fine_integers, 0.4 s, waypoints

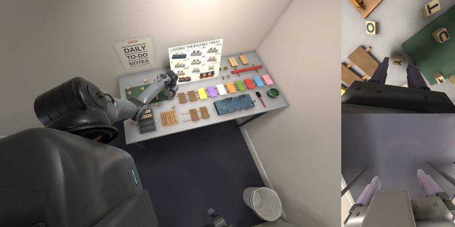R 275 -280 986, 0 0 -100, 0 -100 0, 94. L 405 534 852, 0 0 -100, -52 85 0, 46. Base. Head 66 69. Camera 183 51 1768, 15 33 -93, 91 -41 0
27521,-28012,98605,-31405,2,-11,9400,40489,53394,85232,-8504,30225,44,4572,0,0,0,11504,11992

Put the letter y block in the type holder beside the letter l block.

27455,-28058,98597,-31410,4,8,9400,40580,53419,85013,-8247,30324,48,4572,-1,2,-2,11500,11992
